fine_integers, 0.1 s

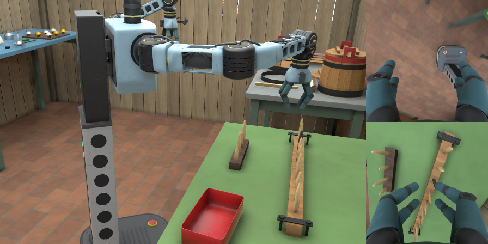R 559 -316 217, 0 0 -100, 95 -32 0, 30, tips 19 -23 131, 19 23 131, -19 23 131, -19 -23 131. L 308 397 305, 0 0 -100, 0 -100 0, 112, tips 19 66 131, 19 -66 131, -19 -66 131, -19 66 131. Base. Camera -198 -1351 642, 29 88 -38, 95 -31 1
55942,-31572,21661,-25460,-18315,-3,2956,1857,-2265,13117,1857,2311,13134,-1857,2311,13134,-1857,-2309,13134,30838,39682,30494,31396,-7,-31,11170,1858,6605,13107,1857,-6613,13102,-1857,-6613,13102,-1857,6605,13106,0,0,0

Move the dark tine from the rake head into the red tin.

56600,-35726,20110,-27233,-15553,4,2914,1857,-2204,13133,1857,2300,13140,-1857,2300,13139,-1857,-2298,13140,30836,39680,30497,31405,-6,-22,11170,1858,6605,13107,1857,-6613,13102,-1857,-6613,13102,-1857,6605,13106,1,0,0
